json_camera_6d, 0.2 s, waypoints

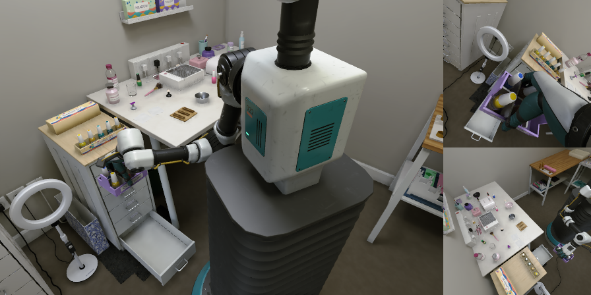R -376 105 986, 0 79 62, -82 -36 45, 96, tips 16 -12 123, 21 100 124, 5 100 125, -12 101 122, -28 93 108. Base. Camera 1456, 1 -78 -62
{"arm": {"position": [-0.376, 0.105, 0.986], "rotation": [-0.579, 0.503, -0.642, -0.815, -0.360, 0.454], "gripper": 0.096, "thumb": [0.016, -0.012, 0.123], "index": [0.021, 0.100, 0.124], "middle": [0.005, 0.100, 0.125], "ring": [-0.012, 0.101, 0.122], "little": [-0.028, 0.093, 0.108]}, "base": [0.000, 0.000, 0.000]}

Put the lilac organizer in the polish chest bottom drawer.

{"arm": {"position": [-0.358, 0.126, 1.036], "rotation": [-0.600, 0.494, -0.629, -0.800, -0.381, 0.464], "gripper": 0.082, "thumb": [0.015, 0.027, 0.127], "index": [0.020, 0.076, 0.126], "middle": [0.005, 0.087, 0.125], "ring": [-0.012, 0.096, 0.123], "little": [-0.028, 0.092, 0.108]}, "base": [0.000, 0.000, 0.000]}
